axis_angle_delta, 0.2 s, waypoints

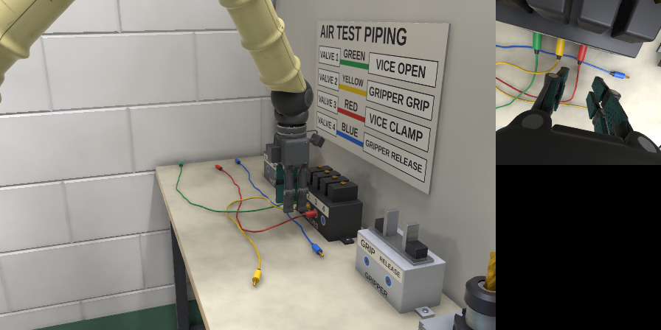R 735 -306 86, 1 0 -100, -40 -92 0, 44. Base. Camera 96 -991 479, 57 76 -32, 79 -61 -1

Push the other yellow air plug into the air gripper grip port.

position: -4.5 -1.2 0.4; rotation: 0.00 -0.01 -1.00 27.1; gripper: 5.0
base: 0.0 0.0 0.0
